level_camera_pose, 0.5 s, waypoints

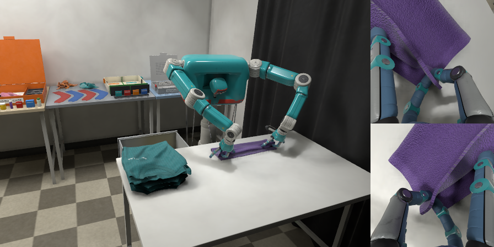R 242 789 1425, -17 89 41, 34 45 -83, 0, tips 0 -9 120, 83 0 119, 0 5 118, -75 0 122. L 590 789 1576, -17 89 42, -33 -46 83, 0, tips 0 6 120, 83 0 119, 0 -6 120, -85 0 117. Base. Camera 1615, 1 39 92, 100 -3 0
R560697606483589541534545417000t500500500i500500500m500500500r500500500 L648697644483589542467454583000t500500500i500500500m500500500r500500500 B500500500

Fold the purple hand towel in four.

R561697605483589541534545417000t500495501i509500493m500507503r485500492 Lt500508501i509500493m500495500r495500496
